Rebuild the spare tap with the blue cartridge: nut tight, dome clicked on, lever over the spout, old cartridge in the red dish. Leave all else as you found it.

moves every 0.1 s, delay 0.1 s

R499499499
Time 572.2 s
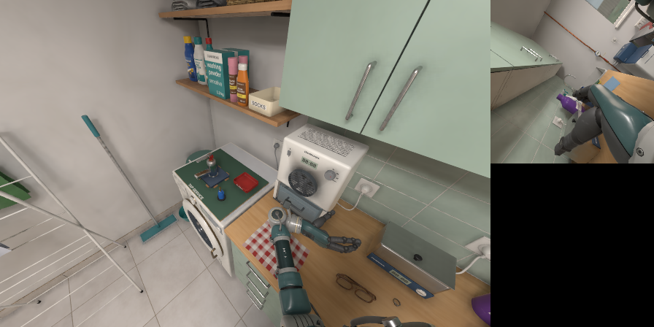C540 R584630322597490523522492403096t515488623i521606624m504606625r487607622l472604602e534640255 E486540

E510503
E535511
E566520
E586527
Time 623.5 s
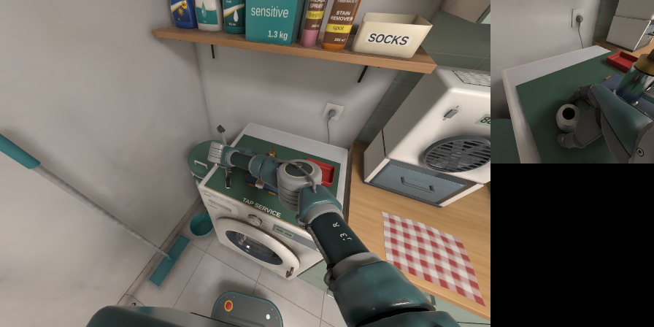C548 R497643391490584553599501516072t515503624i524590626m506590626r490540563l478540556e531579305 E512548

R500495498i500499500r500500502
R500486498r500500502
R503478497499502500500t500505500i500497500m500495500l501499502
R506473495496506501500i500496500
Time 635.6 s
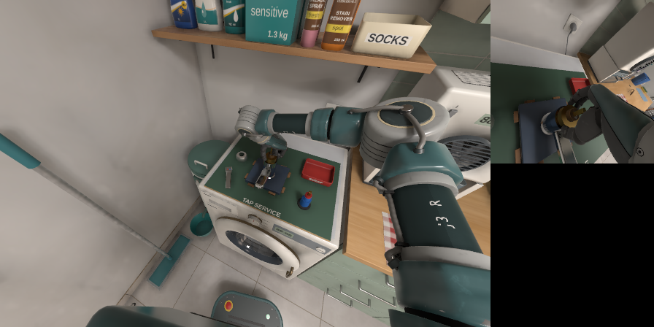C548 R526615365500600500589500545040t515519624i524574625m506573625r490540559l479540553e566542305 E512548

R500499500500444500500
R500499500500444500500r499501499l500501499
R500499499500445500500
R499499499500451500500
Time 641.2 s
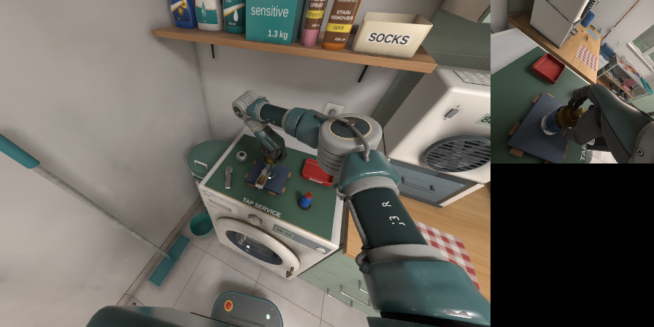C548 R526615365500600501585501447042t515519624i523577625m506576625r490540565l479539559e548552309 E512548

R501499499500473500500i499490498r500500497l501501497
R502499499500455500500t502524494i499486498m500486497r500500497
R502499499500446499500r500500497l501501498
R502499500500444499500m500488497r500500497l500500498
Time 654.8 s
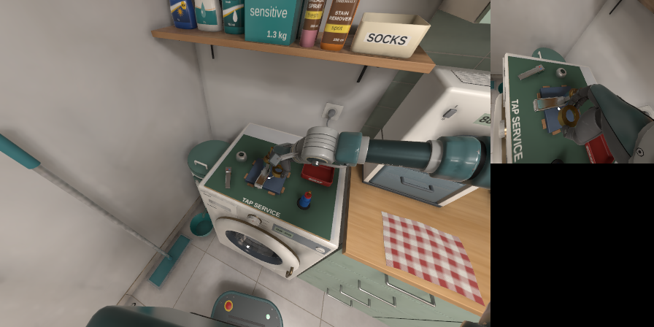C548 R530612342500600500467500594040t515520624i524575625m506575625r490543556l478542551e606539277 E512548

R504541473500505500500
R504540474500505500500
R503535477500505499500
R502528481500504499500
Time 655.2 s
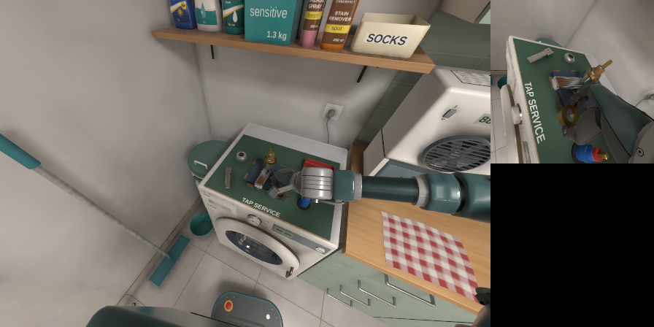C548 R532630331499600500475500597040t515520624i524575625m506575625r490543556l478542551e609552274 E512548

R501521488
R500517493
R499513497
R499511499
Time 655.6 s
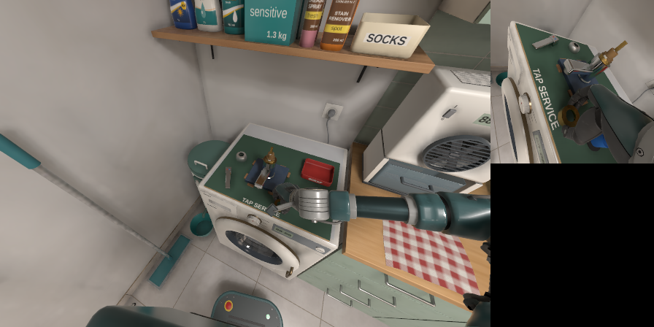C548 R533641325500600500478500598040t515520624i524575625m506575625r490543556l478542551e610560273 E512548

hold
R499501499
hold
hold
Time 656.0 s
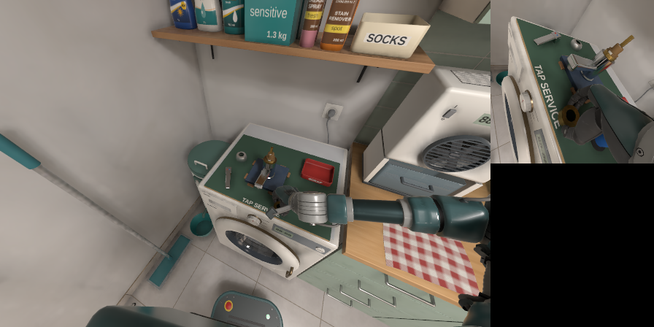C548 R533644325500600500478500598040t515520624i524575625m506575625r490543556l478542551e609562273 E512548

R499500499t501513498i499493499m501494499
Rt500501500i500499500m500499500
Rt500499500i500501500m500501500
Rt500499500i500502500m500502500
Rt500499500i500502500m500502500
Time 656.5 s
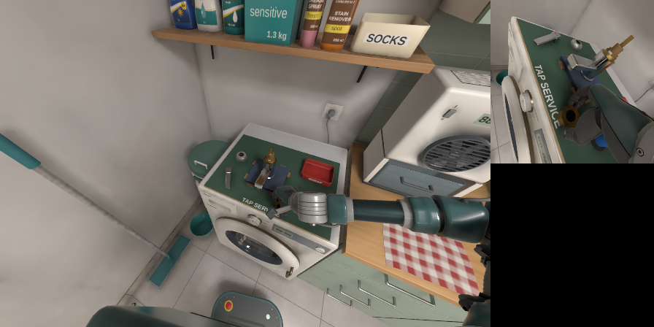C548 R533644325500600500478500598043t515518624i524576625m506576626r490543556l478542551e609562273 E512548

Rt500498500i500503500m500503500
Rt500491500i500508500m500508500r500499504l501498502
Rt500492500i500506500m500506500l501498503
Rr500497504l500498506
Rr500499505l500499505
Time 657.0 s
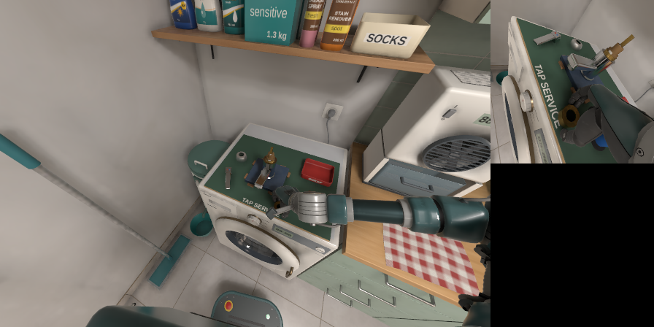C548 R533644325500600500478500598058t515511624i524583625m506583626r490542559l479540553e609562273 E512548

Rr500499505
Rr500501503l501500502
R498494500500501500500t500507500i500494500m500495500r500500503l501500502
R498485501t500511500i500490500e501487501
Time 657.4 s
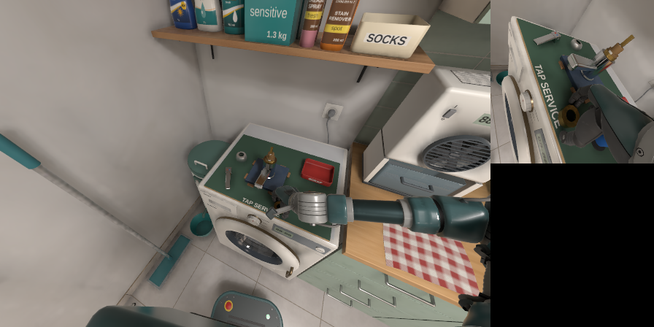C548 R533644325500600500478500598060t515509624i524584625m506584626r490540564l478539558e609562273 E512548

R498475506500502500500t500505500i500495500m501495500
R497467512500505500500t500504500i500495500m501495500
R496460517500506500500t500499500i500499500m500499500
R495455520500507500500t501507499i499496500m500497499r500500499l500500499
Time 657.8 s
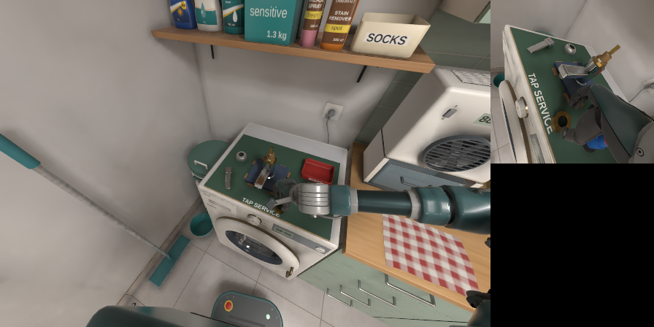C548 R533634328500600500482500598045t515517624i524576625m507577626r490540566l479539560e609555274 E512548

R495453521500508499500t500501500i500499500m500497500r500500499l500500499
R495452521500508499500t500504500i500497500m500497500
R495453523500508500500t501513498i499493499m500493498r500500498l500501498e489472508
R494455525500508500500t500500501i500501500m499500500r500500501l500500501
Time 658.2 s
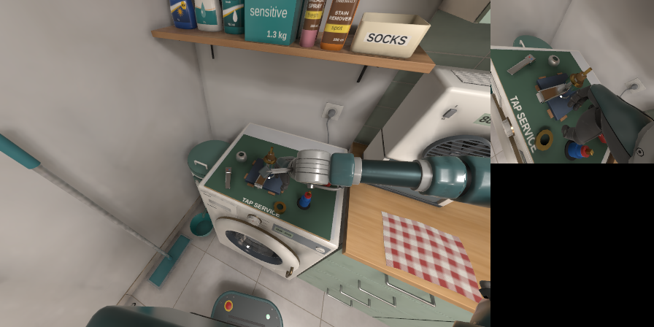C548 R531614337500600500493500600038t515520624i524573625m506574625r490540565l479539559e606544278 E512548

R493461531501508499500t500496500m500502500
R492471538501508499500m500503501
R491482542500508500500t500497500
R491493541500507500500
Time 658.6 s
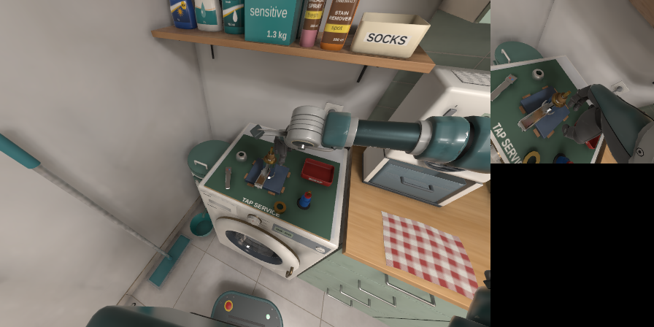C548 R529597351500600500505500600037t515521624i524573625m506573625r490540566l478539560e598535284 E512548

R493502532501505499500
R496508520501503499500
R498509509
R499505503
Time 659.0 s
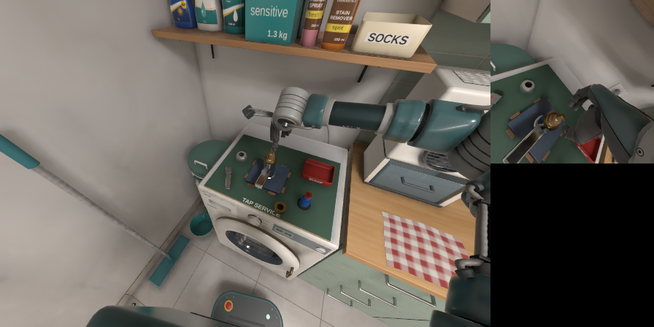C548 R527597365501600500513500599039t515520624i524574625m506574625r490540566l478539560e590535291 E512548

hold
R498499499
hold
hold
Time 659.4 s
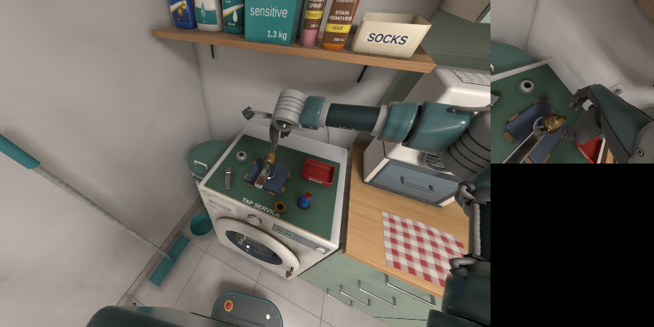C548 R526598366501600500513500599039t515520624i524574625m506574625r490540566l478539560e589536292 E512548

hold
R499499499
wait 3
R498509498
R497518498500500501500
R497523498
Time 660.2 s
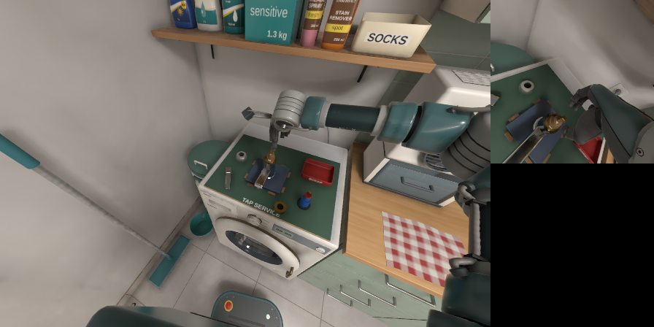C548 R526599366501600500513500599039t515520624i524574625m506574625r490540566l478539560e589537292 E512548

R498523498
R498521497
R498517497e499507502
R498509498e498503502
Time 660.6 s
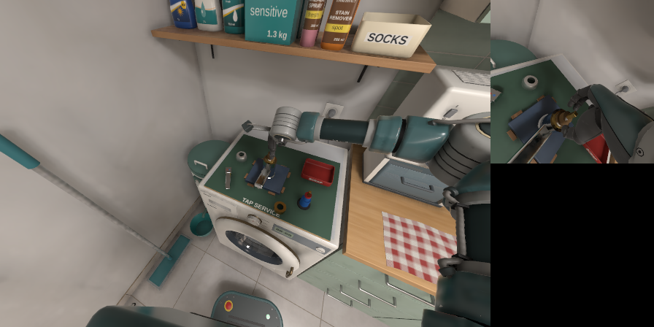C548 R526609365500600500513500599039t515520624i524574625m506574625r490540566l478539560e589542293 E512548

Re500500500
hold
Rt500503500i500497500m500497500
Rt500509500i500492500m500492500
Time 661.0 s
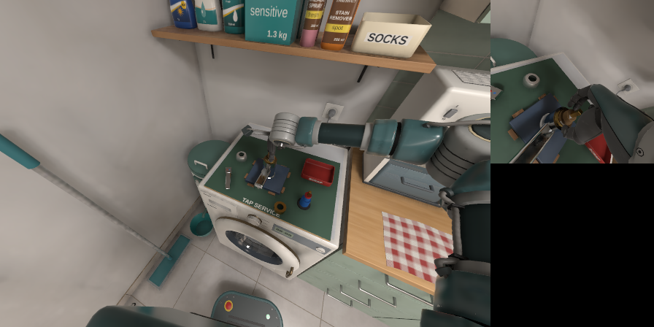C548 R526612365500600500513500599039t515520624i524574625m506574625r490540566l478539560e589542293 E512548

Rt500512500i500488500m500488500
Rt500511500i500488500m500488500
Rt500502500i500498500m500499500
Rt501512496i499495498m500496497r500500498l501500498
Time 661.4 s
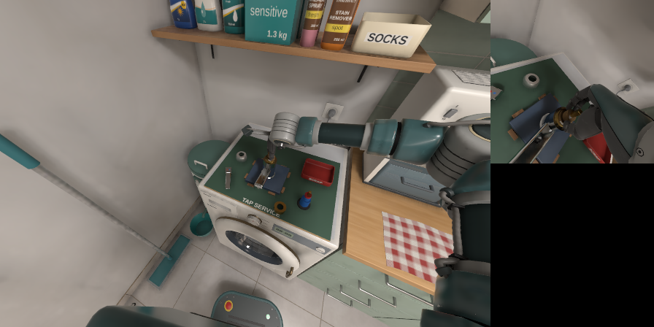C548 R526612365500600500513500599019t515529625i524564626m506563626r490540566l478539560e589542293 E512548

Rt503525490i498490495m499490494r500500497l501500497
Rt504530487i497485494m499486493r500500497
Rt503528488r500500497l501500497
Rt504529488i497483495m500485494r500500497
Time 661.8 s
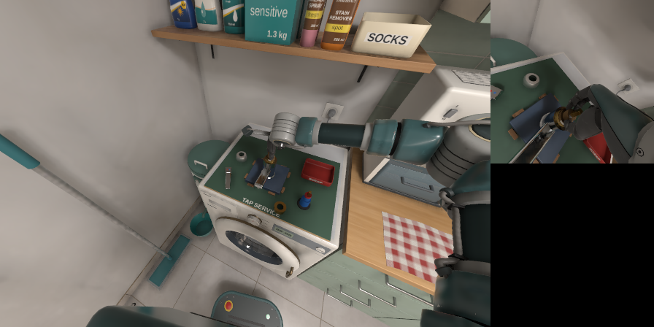C548 R526612365500600500513500599017t515532624i524564625m506563625r490540564l479539557e589542293 E512548

Rr500500497l501501498
Rr500500497l500500498
hold
Ri498484494r500501497l500500498
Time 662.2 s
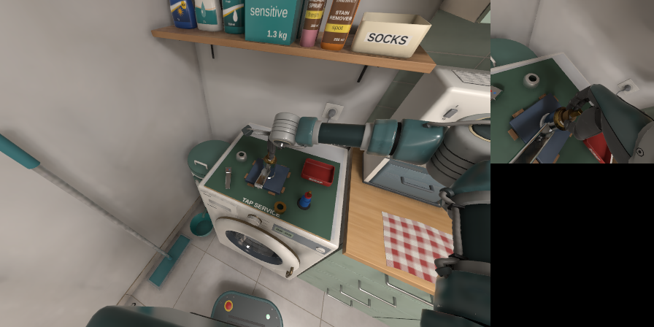C548 R526612365500600500513500599017t515531624i523563626m506563625r490540560l479539554e589542293 E512548

hold
hold
R499494500t504530487r499501499l500501499
R498489500
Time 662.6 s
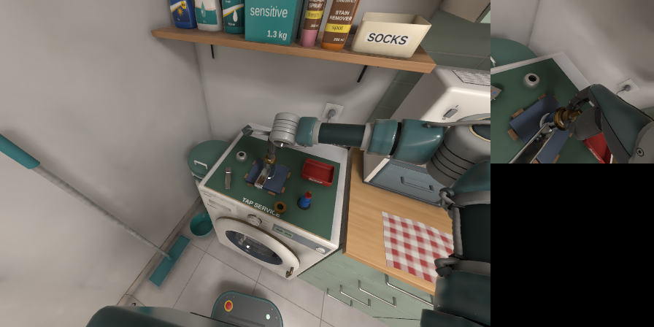C548 R526612365500600500513500599016t515531624i524563625m506563625r490541557l479539552e589542293 E512548

R498485499
R498482499r500501499l500501499
R499483499
R499484499
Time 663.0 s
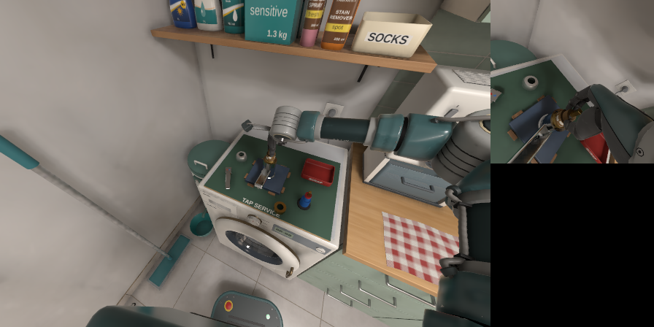C548 R525607365500600500513500599016t515531624i524563626m506563625r490542556l478541551e589540293 E512548

R499484499
R498482499
R499483499
R501491499
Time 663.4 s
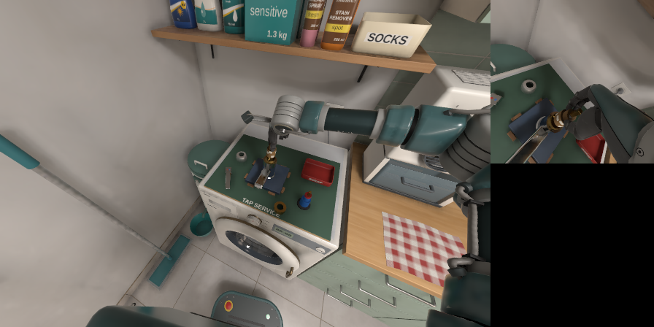C548 R525600365500600501513499599016t515532624i524563625m506563625r490542556l478541551e589537292 E512548

R508497500
R516503500
R528509500
R537514501
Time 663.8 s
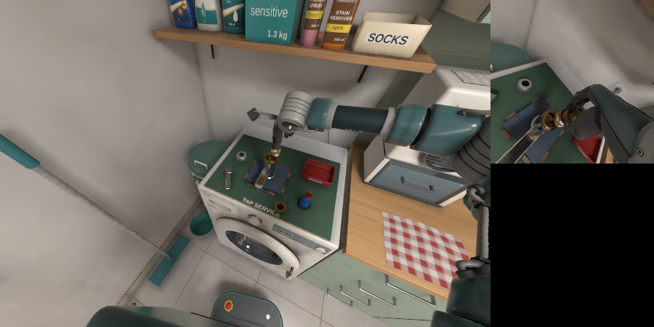C548 R531599365500600500513500599016t515532624i524563625m506563625r490542556l478541551e592536290 E512548

R543518501
R545519501
R546519502
R546519502
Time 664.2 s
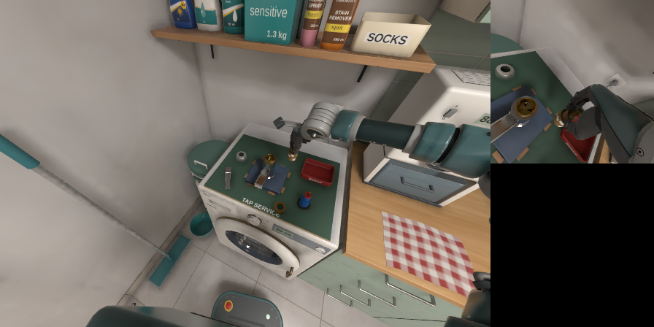C548 R550607366499600500513500599016t515532624i524563625m506563625r490542556l478541551e601541282 E512548

R546519501e516509482
R545518501
R542516501
R538515501
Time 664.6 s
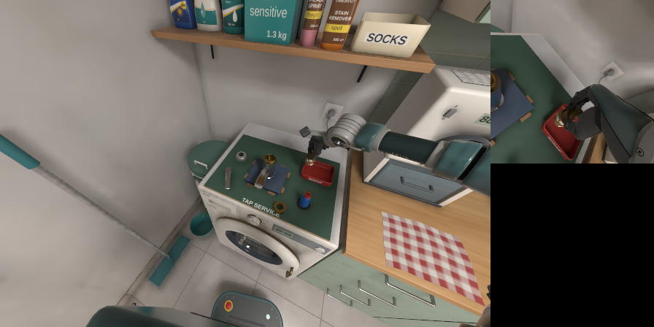C548 R570616367500600500513500599016t515532624i524563625m506563625r490542556l478541551e608546274 E512548

R529513501
R519511500
R508505500
R501501499
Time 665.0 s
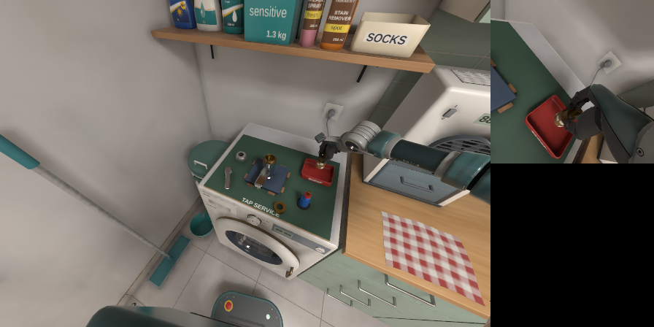C548 R582621368500600500513500599016t515532624i524563625m506563625r490542556l478541551e611549270 E512548

hold
hold
R499507499501500500500
R499515498
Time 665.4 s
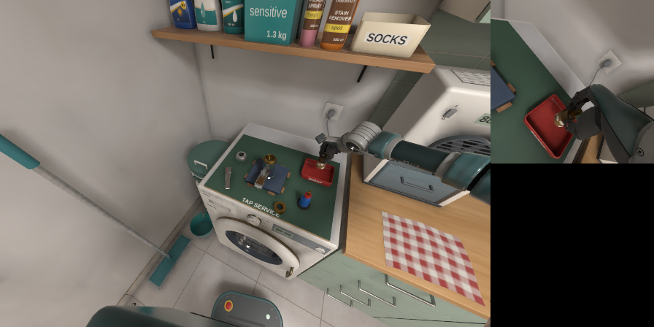C548 R582622368500600501513499599016t515532624i524563625m506563625r490542556l478541551e611549270 E512548

R499517498502500500500
R498514499
R498512498
R498510499
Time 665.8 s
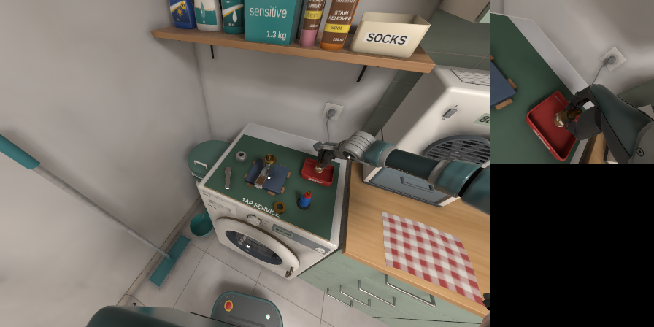C548 R582629368499600503513498599016t515532624i524563625m506563625r490542556l478541551e611553270 E512548

R498509499
R499507499
R499504499
hold
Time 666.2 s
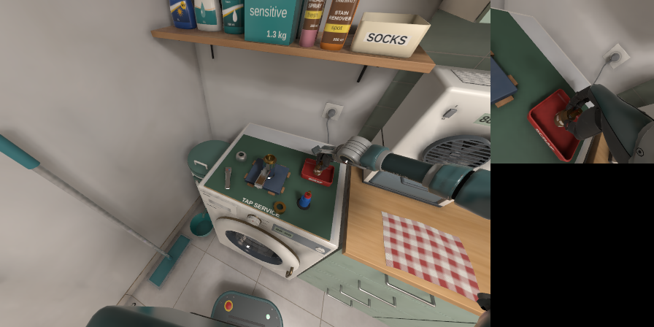C548 R582633368500600503513498599016t515532624i524563625m506563625r490542556l478541551e611555271 E512548

hold
Rt503522491i498487495m499489495r500501500
Rt501508498i499496499m500496499
Rt500499500i500501500m500501500r500499500
Rt500499500r500499500
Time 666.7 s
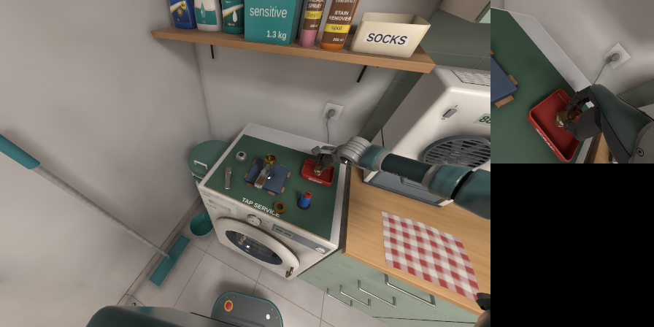C548 R582633368500600503513497599018t515530624i524563626m506563625r490543556l478541551e611555271 E512548

Rt500499500i500502500m500502500
Rt500499500i500502500m500502500
Rt500495500i500506500m500506500r500500501l500499501
Rt500491500i500508500m500509500r500498503l501498503
Rm500507500r500499506l501499505
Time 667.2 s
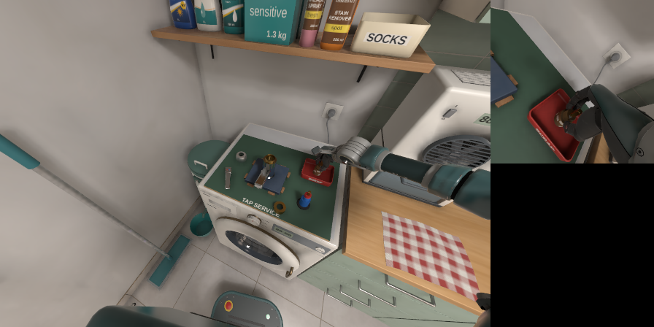C548 R582633368500600503513498599025t515527624i524567626m506567625r490542556l478541551e611555271 E512548

Rt500496500l501499504
Ri499501500r500500503
Rr500500502l500500502
Rr500500502l500500502
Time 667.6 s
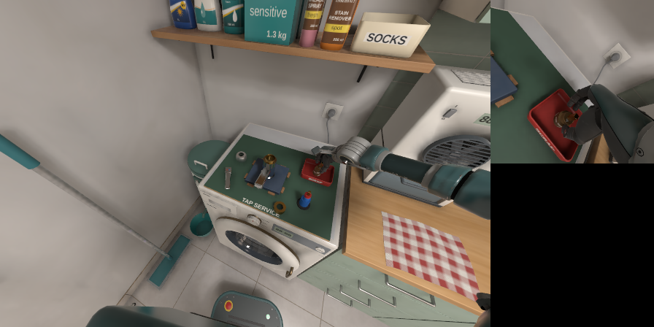C548 R582633368500600503513498599039t515520624i523574626m506574625r490540563l479539557e611555271 E512548

Rr500500502
Rr500500502l500500502
Rr500500502
R499498499
R499490499
R499480499
R498472499e501486498
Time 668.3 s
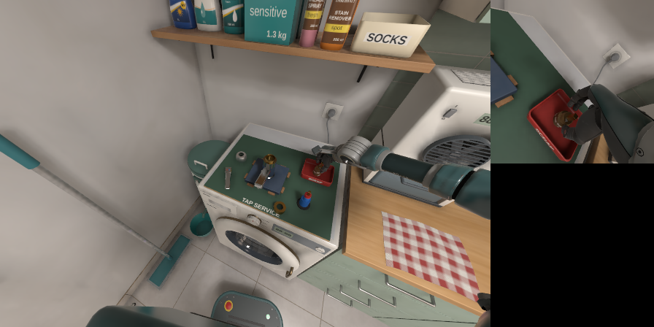C548 R582631368499600503514498599039t515520624i523574626m506574625r490540566l478539559e611555271 E512548

R496468496e502482496
R488471483e506486489
R479478467499500500500
R473487458
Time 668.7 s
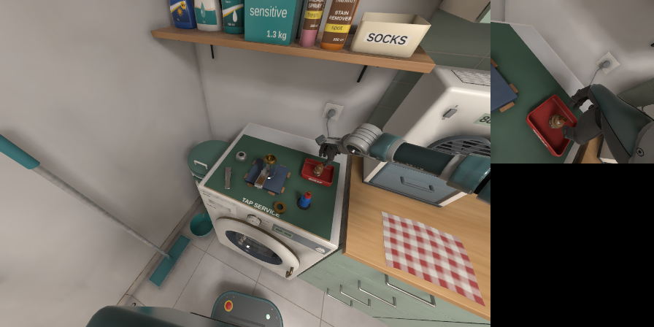C548 R580619365500600503513497599039t515520624i523574626m506574625r490540566l478539559e613548267 E512548

R471496456499500500500
R470501456
R470502456498499500500
R473501459
